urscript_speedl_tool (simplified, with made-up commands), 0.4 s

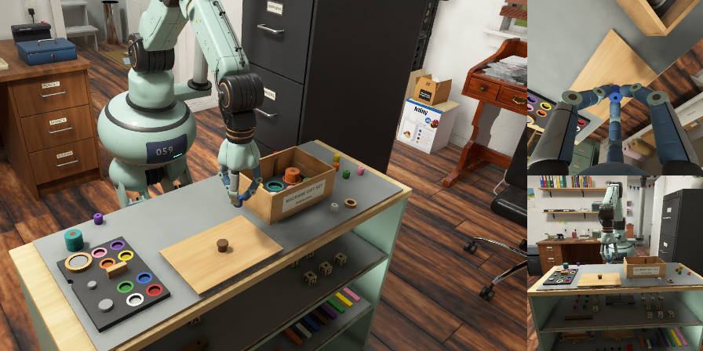R -24 565 835, 1 100 0, 78 -1 -63, 17, tips 0 -15 146, 14 8 146, -15 9 146. Base. Camera 1506, 3 52 85, 100 -6 0

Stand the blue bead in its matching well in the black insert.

speedl(in_tool([-0.225, -0.047, 0.014, 0.00, 0.00, 0.00]), a=5)
rq_move(251)
set_thumb([0.000, 0.000, 0.000])
set_index([0.000, 0.000, 0.000])
set_middle([0.000, 0.000, 0.000])
set_base([0.000, 0.000, 0.000])
